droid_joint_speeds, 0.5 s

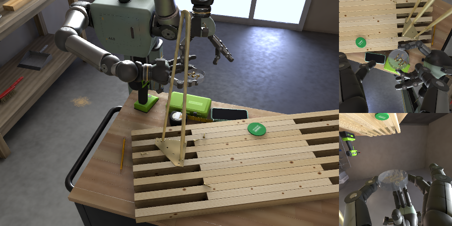R joints 100 -14 -96 57 5 34 12, 482 437 261, -26 96 -7, -96 -27 0, 59, tips 0 -44 145, 23 80 144, 0 32 146, -23 80 144. L joints 161 -8 118 87 71 58 -61, 478 457 325, 23 6 -97, 27 -96 0, 91, tips 0 55 145, 23 -103 129, 0 -53 147, -23 -102 129. Torso joints 648. Camera 1347 617 906, -70 -22 -69, -28 96 -1

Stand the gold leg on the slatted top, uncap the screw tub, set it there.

[0.00, 0.00, 0.00, 0.01, 0.00, 0.00, 0.00, 0.65, 0.000, 0.000, 0.000, 0.000, 0.000, 0.000, 0.000, 0.000, 0.000, 0.000, 0.000, 0.000, -0.17, -0.19, -0.14, 0.33, -0.08, -0.29, -0.23, 0.40, 0.000, -0.017, 0.000, 0.000, 0.000, 0.000, 0.000, 0.018, 0.000, 0.000, 0.000, 0.000, 0.000]
